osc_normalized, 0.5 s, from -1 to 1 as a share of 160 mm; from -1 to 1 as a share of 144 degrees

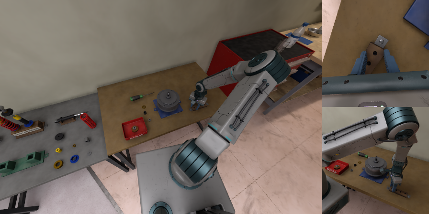R 462 -229 23, 0 1 -100, 71 70 1, 36. Base. Head -12 55. Camera -6 134 798, 55 -12 -82, -22 -98 0

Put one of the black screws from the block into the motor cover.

[0.001, 0.002, 0.081, 0.000, 0.000, 0.000, 1.00, 0.000, 0.000, 0.000, 0.000, 0.000]
